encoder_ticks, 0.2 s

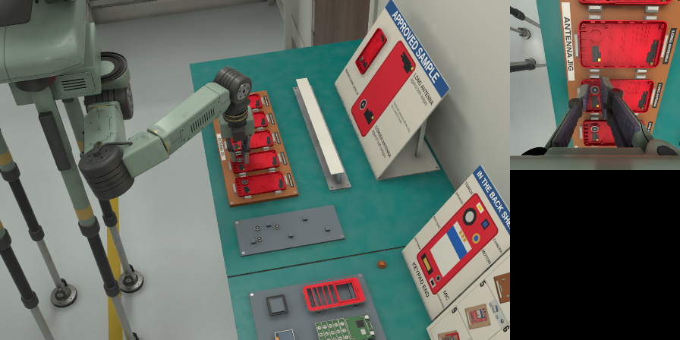R joints 95 101 -75 130 -68 90 -52, 538 -139 35, 1 9 -100, 100 0 1, 18. Torso joints 550. Base. Camera 423 -1399 1203, 9 71 -70, 98 -17 -5
3124,3196,1190,3530,1270,3077,1453,18,550,0,0,2048

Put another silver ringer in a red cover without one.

3123,3197,1197,3510,1278,3097,1407,18,550,0,0,2048
